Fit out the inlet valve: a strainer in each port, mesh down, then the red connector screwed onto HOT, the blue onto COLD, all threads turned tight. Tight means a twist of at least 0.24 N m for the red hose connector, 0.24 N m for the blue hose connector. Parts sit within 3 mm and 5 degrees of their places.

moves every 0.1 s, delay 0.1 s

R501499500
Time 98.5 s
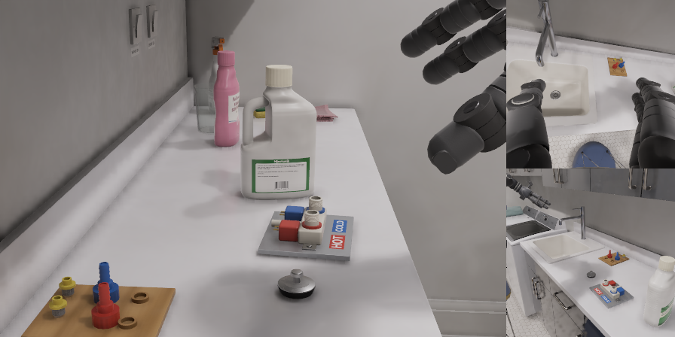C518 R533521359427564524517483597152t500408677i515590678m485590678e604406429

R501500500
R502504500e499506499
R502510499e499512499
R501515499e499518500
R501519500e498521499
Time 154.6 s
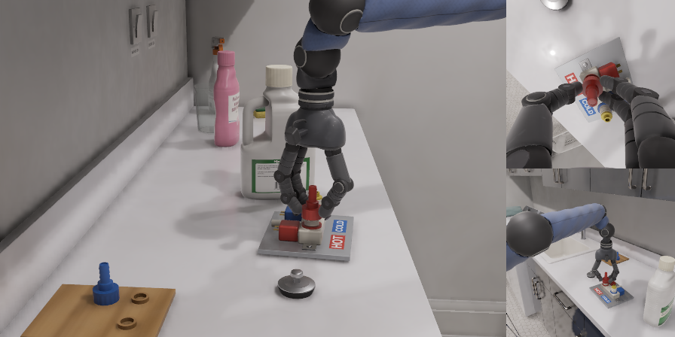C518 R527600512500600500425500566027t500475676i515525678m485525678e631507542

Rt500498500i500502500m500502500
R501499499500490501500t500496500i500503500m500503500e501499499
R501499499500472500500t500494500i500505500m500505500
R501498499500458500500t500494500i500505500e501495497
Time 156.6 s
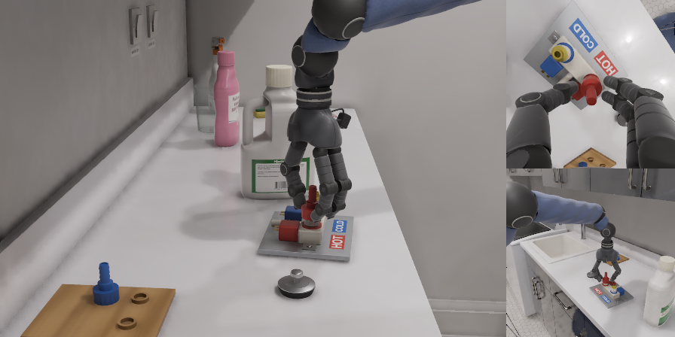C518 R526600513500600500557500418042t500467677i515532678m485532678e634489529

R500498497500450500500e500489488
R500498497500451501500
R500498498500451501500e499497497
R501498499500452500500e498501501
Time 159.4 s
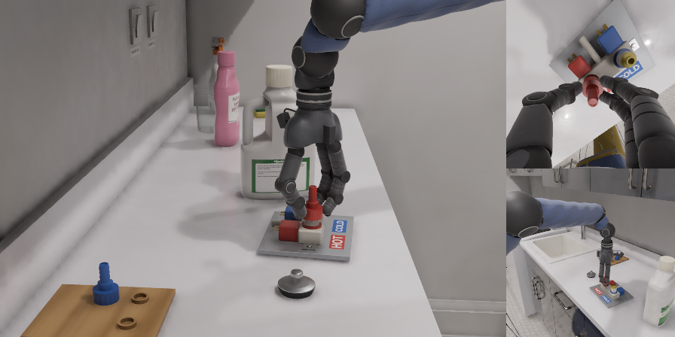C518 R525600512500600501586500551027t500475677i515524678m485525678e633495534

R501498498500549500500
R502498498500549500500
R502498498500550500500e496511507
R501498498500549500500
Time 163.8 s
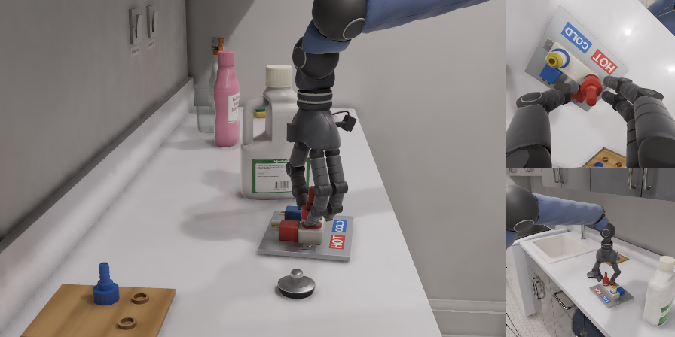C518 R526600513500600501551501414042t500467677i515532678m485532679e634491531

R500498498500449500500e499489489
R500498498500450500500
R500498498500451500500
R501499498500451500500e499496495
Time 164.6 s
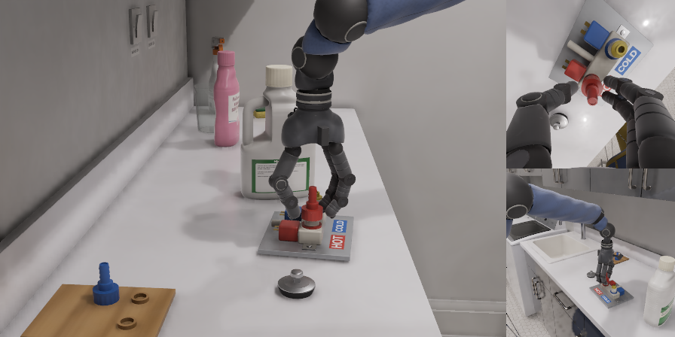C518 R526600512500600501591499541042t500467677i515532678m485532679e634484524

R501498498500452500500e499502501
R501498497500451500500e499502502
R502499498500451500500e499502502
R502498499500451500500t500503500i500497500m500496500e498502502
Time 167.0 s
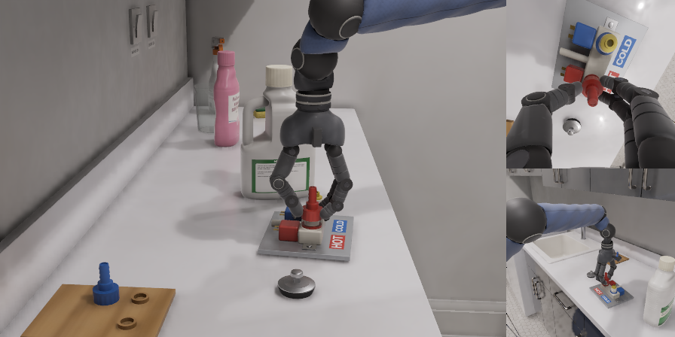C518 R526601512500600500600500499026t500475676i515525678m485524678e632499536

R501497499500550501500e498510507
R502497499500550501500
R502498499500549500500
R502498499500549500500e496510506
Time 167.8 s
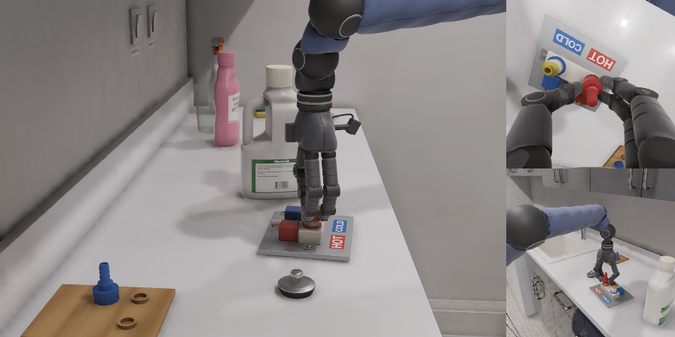C518 R526601513500600500515500401026t500475676i515524677m485523678e632502539

R502499498500529500500e501493495
R502498498500523500500
R501499498500516500500
R501499498500509500500
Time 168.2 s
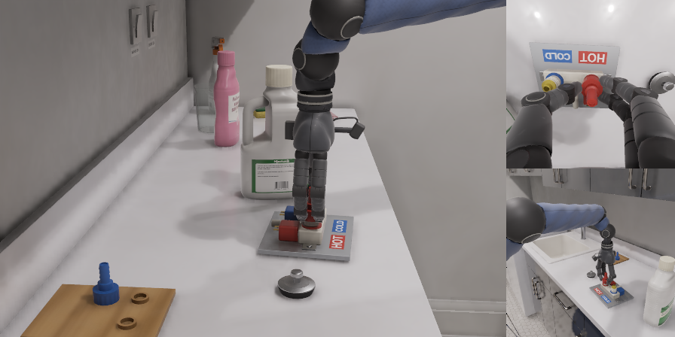C518 R526601513500600501480501402026t500475676i515524677m485523678e632498536

Rt500528488m500479492
hold
hold
R502498498500515500500
R502498498500526500500
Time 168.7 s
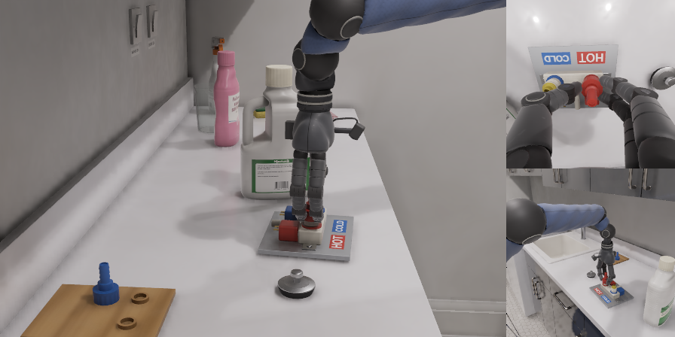C518 R526601513500600501473501404026t500475676i515524677m485523678e632499537

R501499498500520501500
R500498498500509501500i500481493e499502501
R500498499500503500500
Rt500527489i500483494m500477492
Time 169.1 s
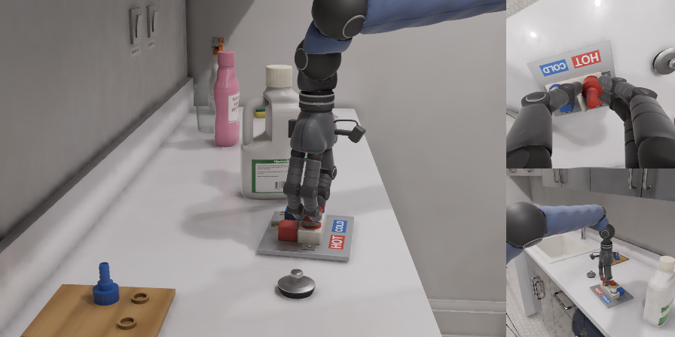C518 R527601513500600500451500413025t500475676i515522677m485525678e633501538

R500498498500504500500
R501498498500518500500e498500499
R501498498501530500500e500494495
R501498499501523500500t500525489i500486494
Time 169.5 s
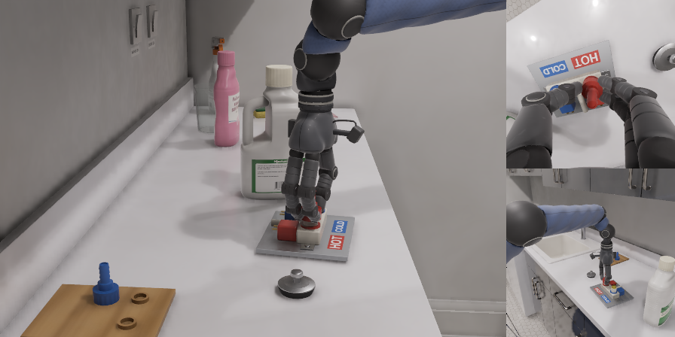C518 R527601513500600500442500418025t500475676i515521677m485526678e633500538

R500498500500510500500
Rt500523490i500491496m500474491
Rt500522491
hold
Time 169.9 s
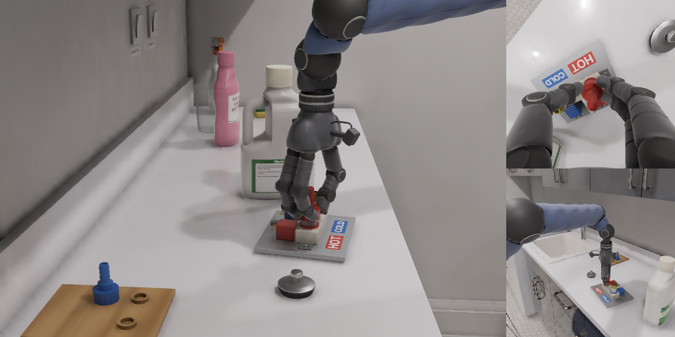C518 R527601512500600500427500431024t500476676i515518676m485528679e633499537

hold
R500498500t500515495i500494498m500483495
R499498500t500504499i500499500m500496499
R499497501t500499500i500501500m500501500
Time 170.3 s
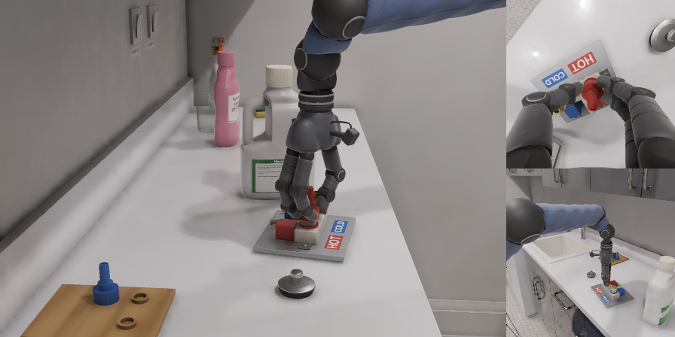C518 R526601512500600500427500432024t500476676i515519676m485528679e633499537

R498497501t500498500i500502500m500502500
R498497501t500497499i500503499m500503500
Rt500497499m500503500
R500497500i500502499m500502500
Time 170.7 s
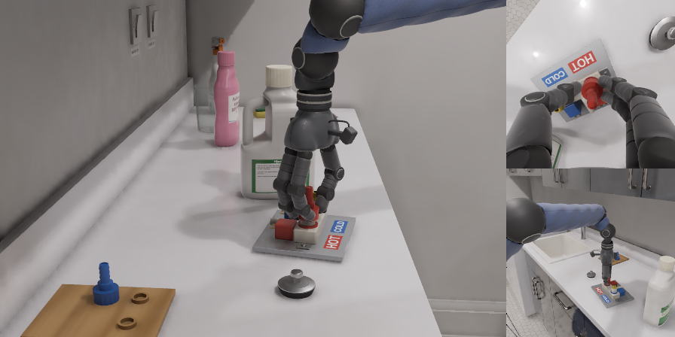C518 R526601513500600500427500432031t500473676i515522677m485530679e632499536

Rt500499500m500499500
R500498499t500502501i500503501m500493499
hold
Rt500503501i500503501m500493499
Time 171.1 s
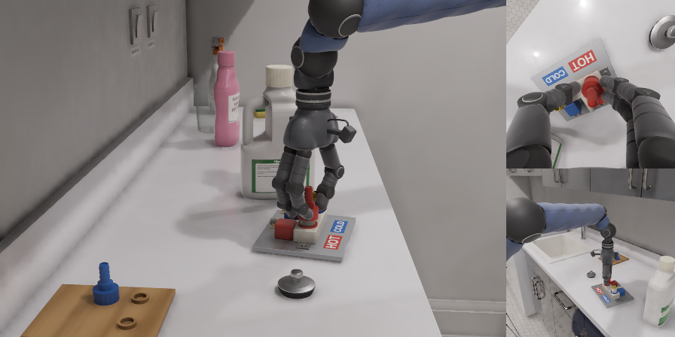C518 R525600513500600500427500432034t500471676i515525677m485530679e632499536

Rt500501501m500499500
Rt500509497i500494499m500492498
Rt500518493i500486496m500485495
Rt500526488i500479493m500477492
Rt500523490i500484494m500479492
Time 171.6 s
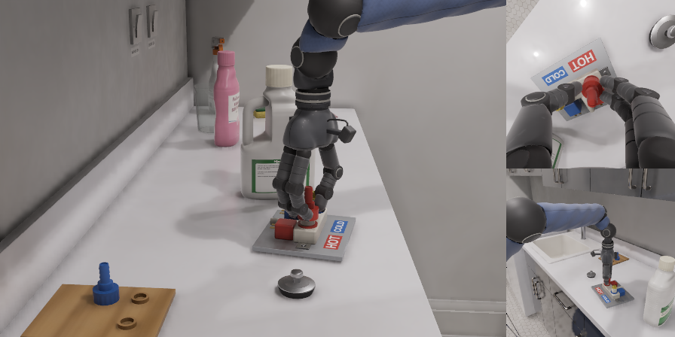C518 R525600513500600501427501432028t500475676i515524677m485527678e632499536

R501499499500501500500t500520492i500487496m500481494e499499499
R501500499500503500500e499500500
R501501498501506500500
R501503498501509500500t500523491i500485495m500479493
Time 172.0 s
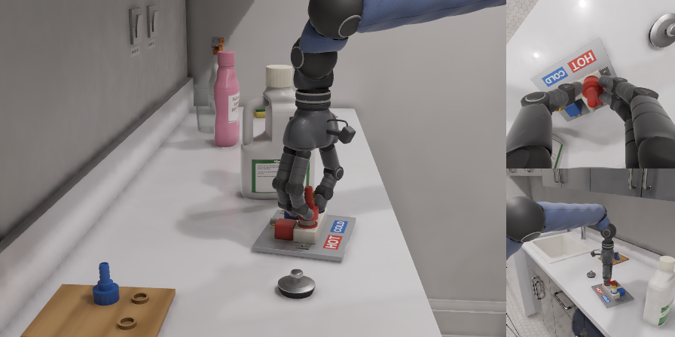C518 R525600513500600500426500433026t500476676i515523677m485526678e632498536

R501504499500513500500t500526489i500483494m500477492
R501504499500516500500t500528487i500481493m500474490
R501504500500516500500i500482494m500474491
R501503500500516500500
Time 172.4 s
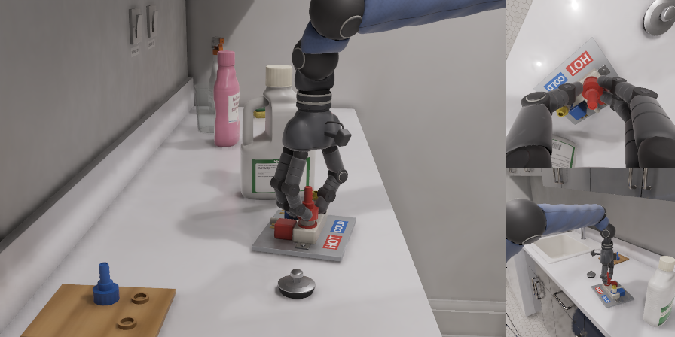C518 R525601513500600500416500446025t500476675i515521676m485527678e632500537

R501503500500515499500i500484495
R501503499501513499500e496503500
R501503500501510500500m500472490
R501503500
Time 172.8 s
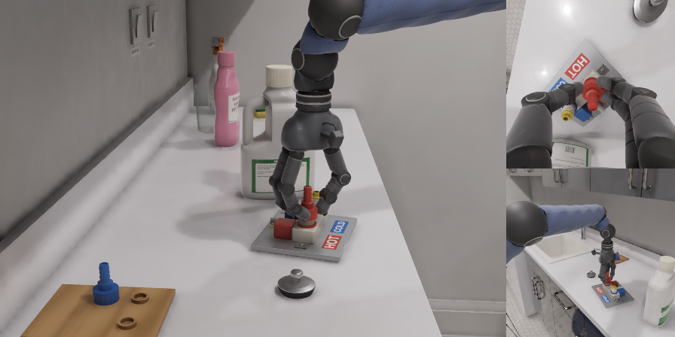C518 R525601513500600501407500464024t500477675i515519676m485528678e631501538

hold
hold
R501501500500501499500t500514495i500493498m500485496
R501499501t500499500i500499500m500499500
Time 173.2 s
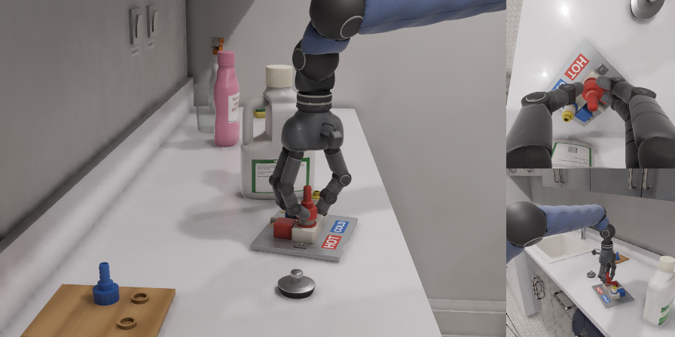C518 R525601513499600501406499466024t500477675i515518676m485528678e632501538

R500498501500500499500t500499500i500501500m500501500
R500497502500498499500t500498500i500502500m500502500
R499497503500498500500t500497500i500504500m500503500
R499496503501497500500t500501500i500500499m500499500
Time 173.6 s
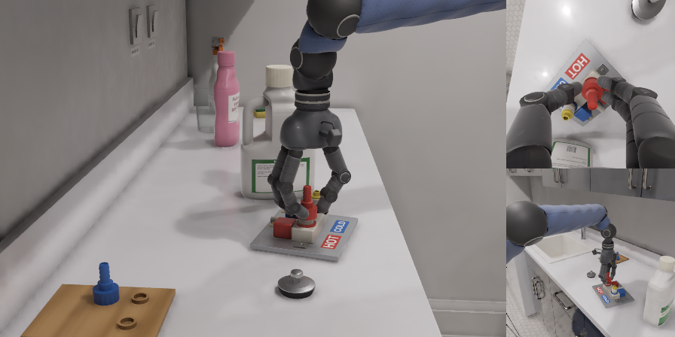C518 R525601514500600500407500464029t500474675i515521676m485531679e631501538

R499492501501491500500t500494500i500509500m500504499
R500487500500484500500t500493501i500511501m500503500e500491494
R501481499500476500500t500492501i500513502m500503500e502488491
R501477498500471500500t500496501i500506502e502486489
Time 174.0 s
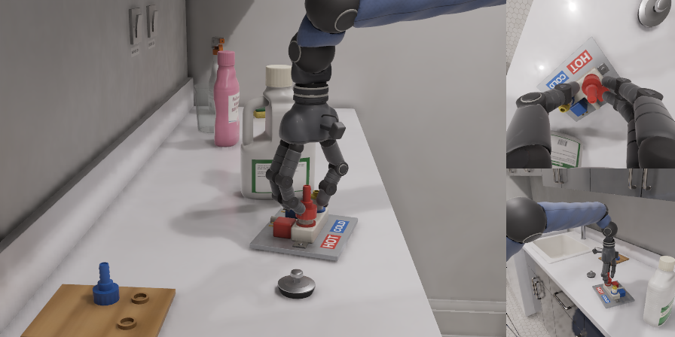C518 R525597515500600500414500449041t500468676i515530677m485533678e632498536

R501477497500469500500i500501501e501487489
R501477498501469501500e504486490
R504481497504472504500e514490497
R507483495506476508500e526493505
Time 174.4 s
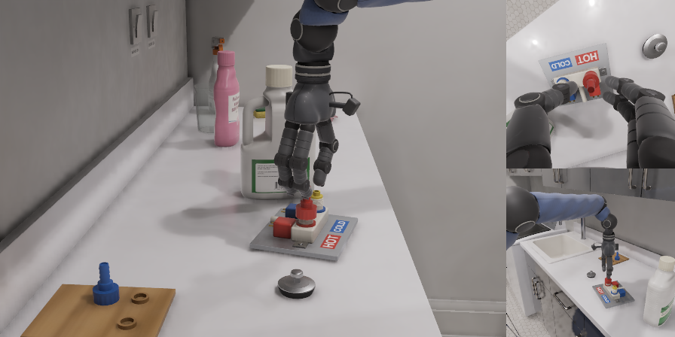C518 R525588514499600501445500416046t500465677i515534678m485534678e634492531

R509488492509479512500e534499512
R507492489511480515500e536502514
R495496483512476515500e522508514
R481497477513469513500e506515515
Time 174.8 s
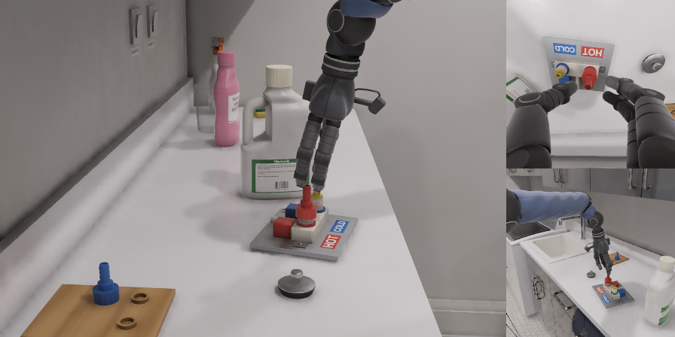C518 R527584511479597512474506404046t500465677i515533678m485534678e647490534

R469500473516464511500e491517512
R462501471519461510500e483518509
R460501469521460508500
R459502468523459507500
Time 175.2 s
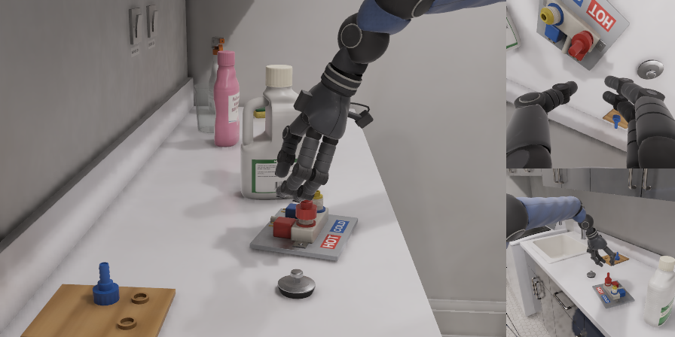C518 R512584500457589517524530407046t500465677i515533678m485534678e644494538

R457503466525458505500e473497488
R455505466526458502500e468495483
R452507466526458498500e463495478
R451511466526458495500e459497474
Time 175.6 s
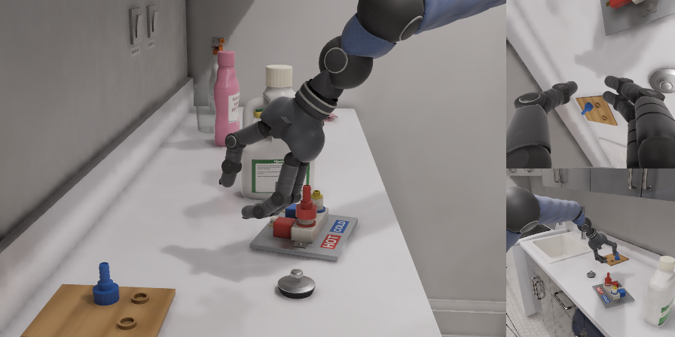C518 R494586486443580517567558453046t500465677i515533678m485534678e632492531

R450513465526457493500e455497469
R451513465525457490500e453496464
R452514466524457489500e451498459
R452515466523457489500e451502458
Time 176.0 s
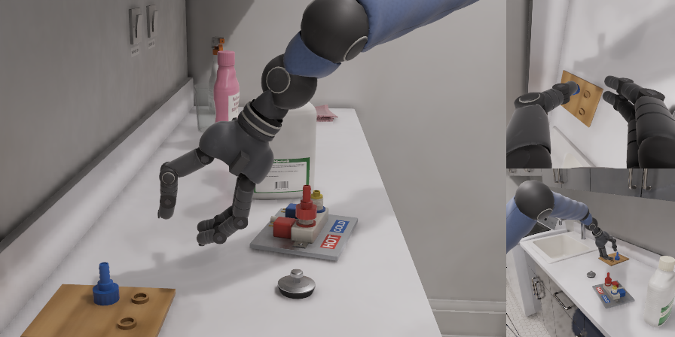C518 R475591474443581512582555515046t500465677i515533678m485534678e613489516

R456514470520461490500e452516471
R463511474516466491500e455528485
R474509482511475493500e466525490
R483505488507483496500e477518493
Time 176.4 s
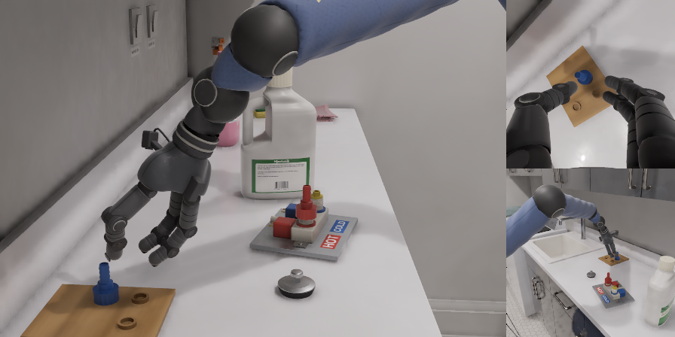C518 R455598460452588507561528574046t500465677i515533678m485534678e594494502

R492500492e488511497
R498499496501497500500e495507501
hold
hold
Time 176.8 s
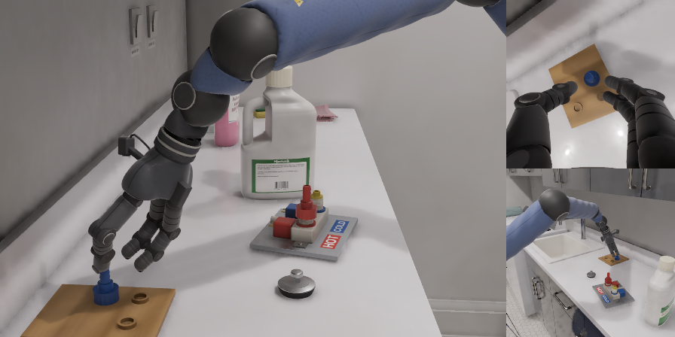C518 R452599458454588505553523582046t500465677i515533678m485534678e589498500

R498500500499501496500
R495502500499501491500
R491504499499500486500
R489505499498500483500e465517467
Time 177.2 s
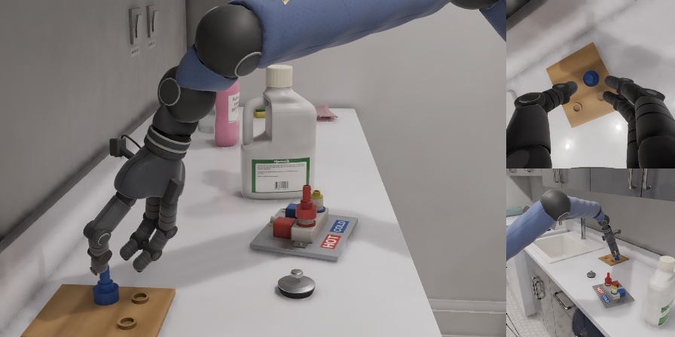C518 R451600458461592504555519581046t500465677i515533678m485534678e586499497

R490504500498501482500e460524463
R491505501498501482500
R491506500498500483500
R491507498498500485500
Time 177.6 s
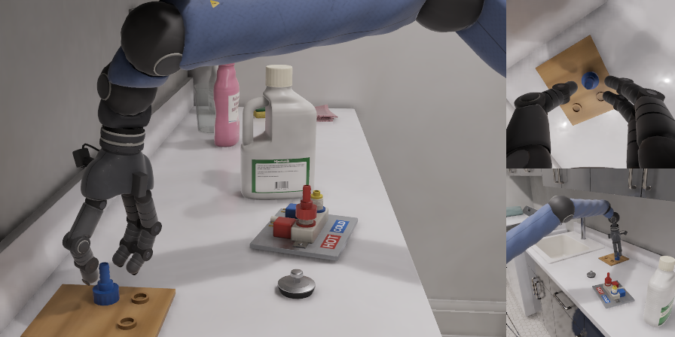C518 R447603459487599501559507581045t500465677i515533678m485534678e571506482

R494510497499500490500
R498513498500500495500
R501515501501500498500
R501513501
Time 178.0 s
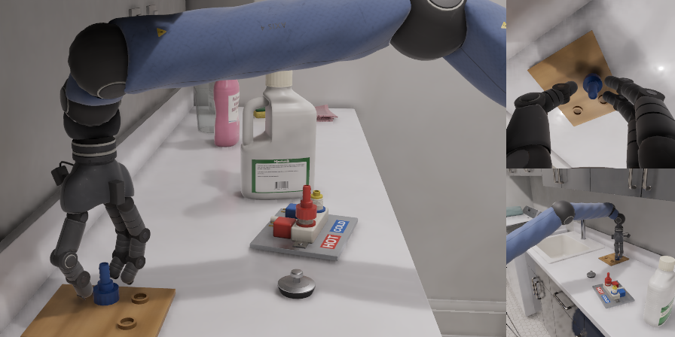C518 R445608459499600499559501581045t500465677i515533678m485534678e560514465

R501508499
hold
hold
Rt500504500i500496500m500495500
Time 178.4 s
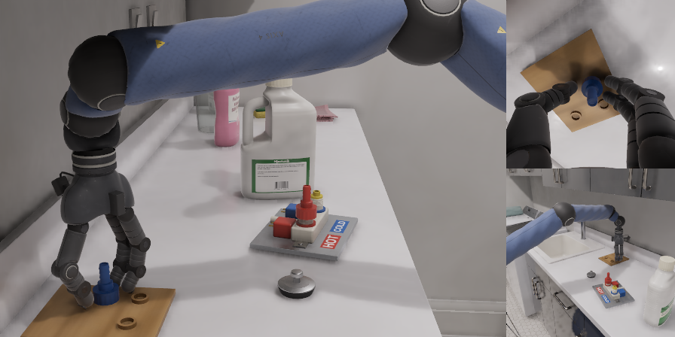C518 R445612459500600500559500581045t500465677i515533678m485534678e559516465

Rt500512500i500488500m500488500
Rt500505499i500496499m500496499
Rt500502500i500498500m500497500
Rt500502499i500498499m500497499
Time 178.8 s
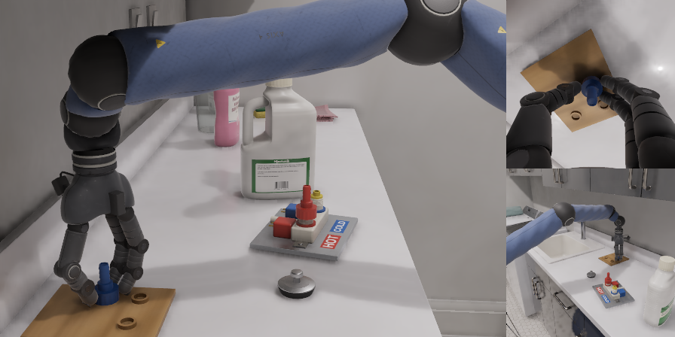C518 R445612459500600500559500581032t500472676i515527678m485527678e559516465

Rt500510497i500492498m500491498
Rt500518495i500486497m500486496
Rt500520493i500485496m500484495
hold
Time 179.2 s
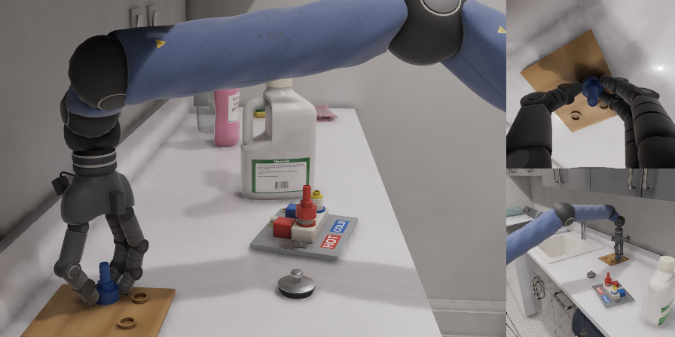C518 R445612459500600500559500581028t500474676i515525677m485525678e559516465

Rm500484495
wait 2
R502491499501500504500
R503483500501500509500
R510476503502500514500
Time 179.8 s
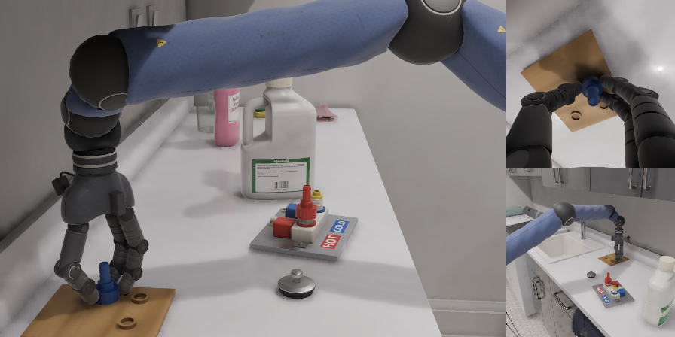C518 R445611459498600500559501581027t500475676i515525678m485525678e561515467

R518476504503499517500e542473557
R527480506504498518500
R534486508505498518500
R539490511505497518500
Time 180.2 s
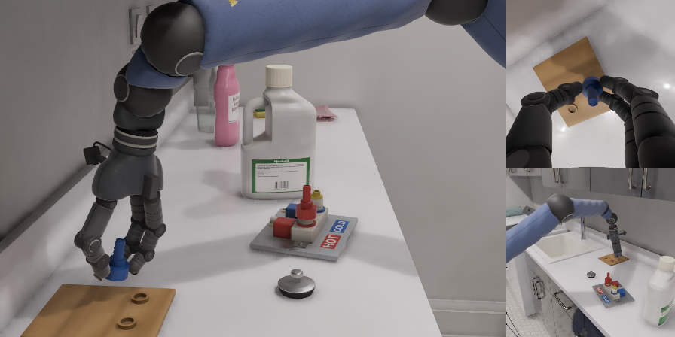C518 R449603461478598504557509582027t500475676i515525678m485525678e578503490

R544490514506497519500
R549489516507497520500
R554489516507497520500e561492548
R558489518508496521500e563495545
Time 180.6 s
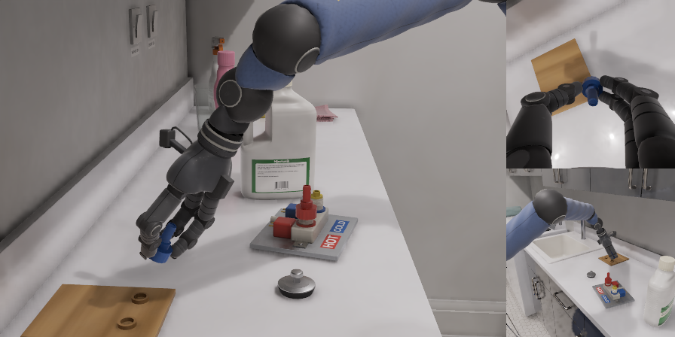C518 R466598467452587511550517585027t500475676i515525678m485525678e602496514

R561489521510497519500
R561489522510497516500
R559489523510498510500
R558490526510499504500e552501523
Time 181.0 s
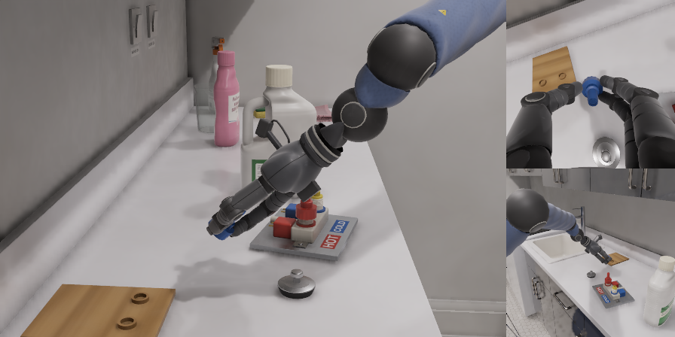C518 R490593476428567517540520589027t500475676i515525678m485525678e628495531

R555490528510499496500e551499518
R552491530508498489500e546514525
R550492533506498482500e539531534
R550493537504498477500e534527527
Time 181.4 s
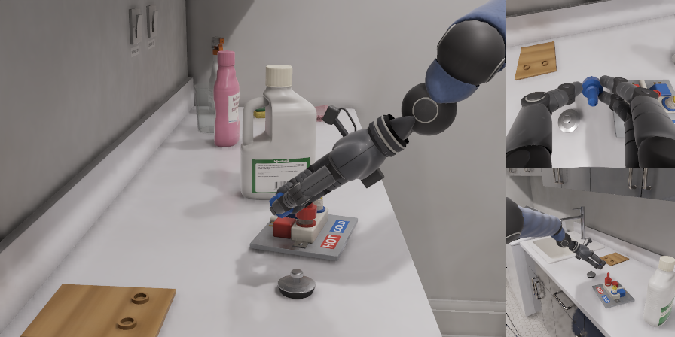C518 R516589489426563524536507593027t500475676i515525678m485525678e650497541

R546494537502498474500e529511513
R541493532501498474500e521499503
R533494526500498476500e511496498
R522495518500499482500
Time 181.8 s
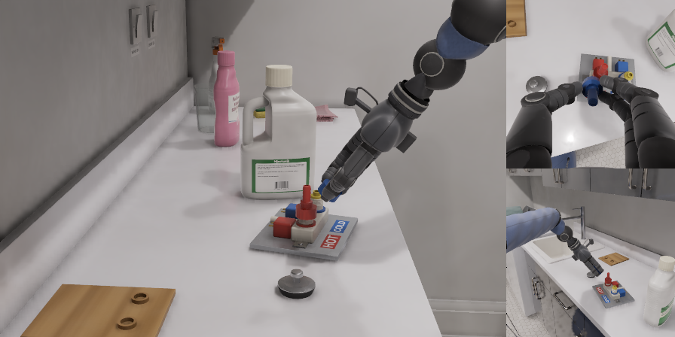C518 R534588503446581524533494594027t500475676i515525678m485525678e664504549

R513497511500500489500
hold
hold
hold
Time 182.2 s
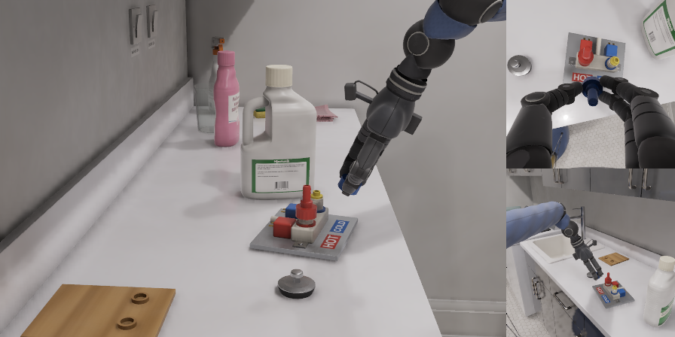C518 R543587510463590523529488595027t500475676i515524678m485525678e665502548

R500498499500500499500
hold
R499499502500500498500
R495500508498498494500
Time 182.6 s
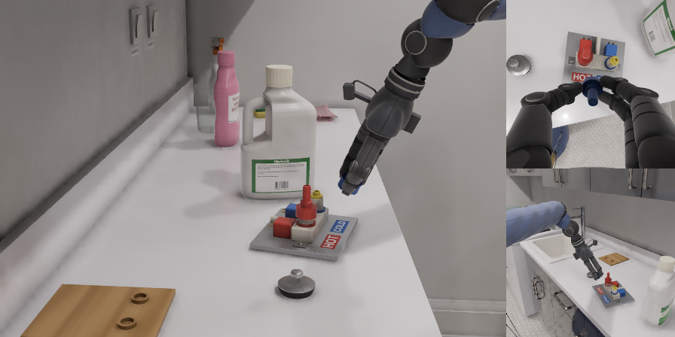C518 R543587511464591523529487595027t500475676i515524678m485525678e664502548

R489501515496495491500
R485502521495494488500
R484502525494493486500e476499495
R483501525493493486500e472494491
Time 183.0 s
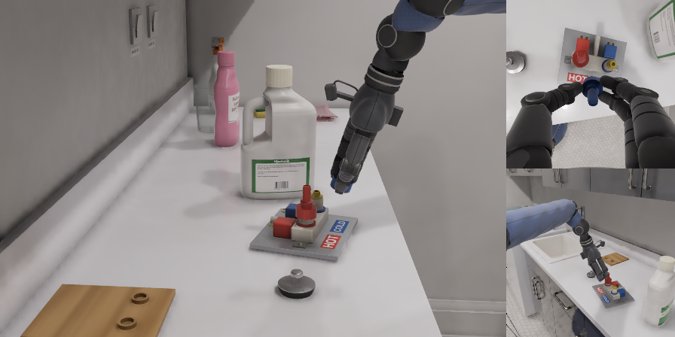C518 R539588517475595517522489597027t500475676i515525678m485525678e659502547

R483502524493493487500e469487484
R484502524493493487500e465484479
R486503520494494489500e466491482
R491506513496496493500
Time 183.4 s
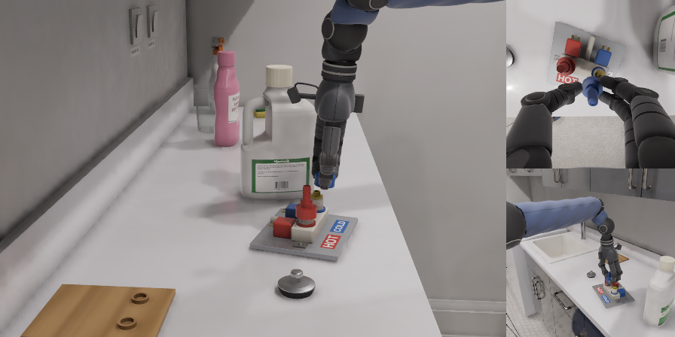C518 R532590528494600504510496599027t500475676i515524678m485525678e646497540

R496510506499498497500
R500512502
R501510499
R501508498t500517494i500485495
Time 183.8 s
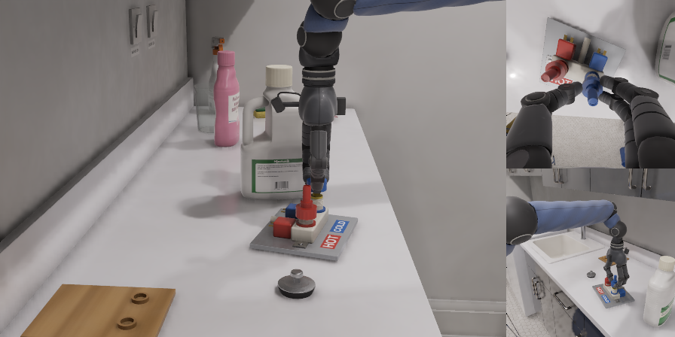C518 R530594532501600500506500600027t500475676i515525678m485525678e639497538

R500508498
R500508499
R501506499
hold
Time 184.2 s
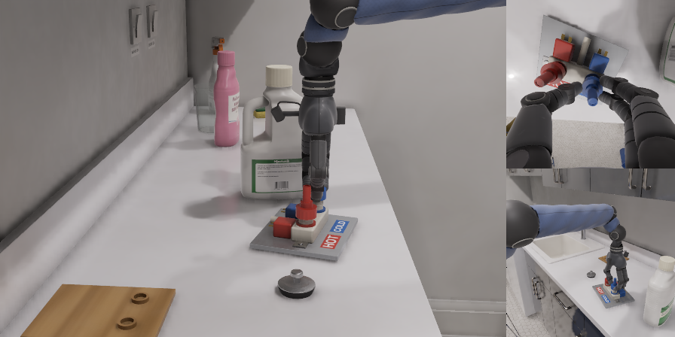C518 R530599532501600501506499600027t500475676i515524678m485525678e638499540

hold
R500501499500521500500
R500500499500542500500e496510506
R500500499500550500500
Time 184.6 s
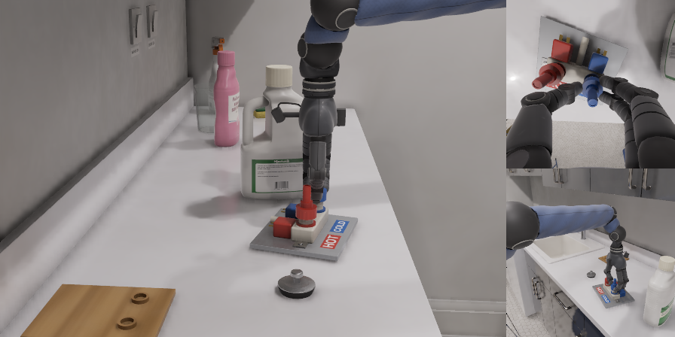C518 R530599532500600500516500599027t500475676i515524677m485525678e639501541

R500500499501550500500
R500500499501550500500e495511506
R500500499501550500500
R500500499500550500500
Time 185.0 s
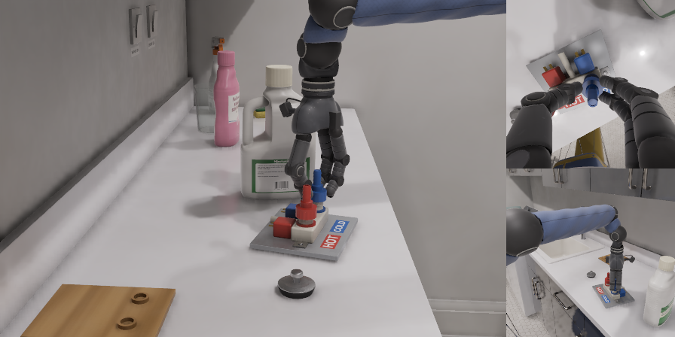C518 R529599532500600500572500570027t500475676i515524677m485525678e638504543

R500500499500550500500e496508504
R501500499500550499500e496503501
R501500499501550499500e497502500
R500500499501549500500e498503501
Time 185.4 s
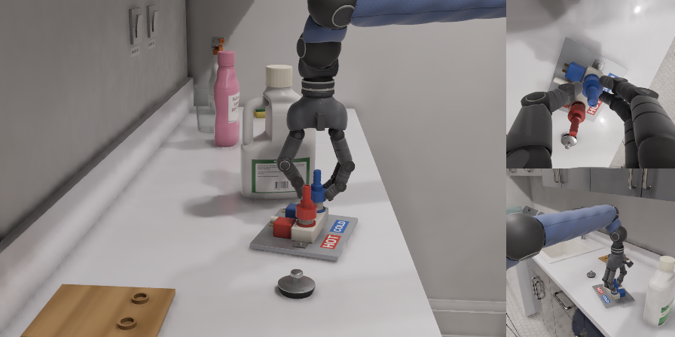C518 R529599533500600500600500505027t500475676i515524677m485525678e637507544

R501500498501550500500e499503501
R501500498500550500500e498502501
R500500498500550500500e498502501
R500500498500550500500e498503502
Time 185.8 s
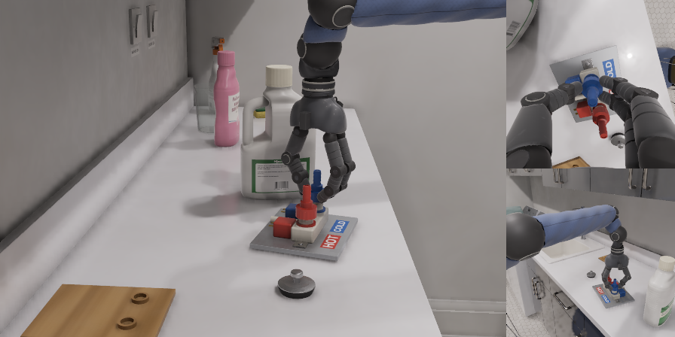C518 R530599533501600500572500431027t500475676i515524677m485525678e638507544

R501500498500550500500e498503502
R500500498501550500500e499503501
R500500498501550500500e499503501
R500499498500550500500e499503502
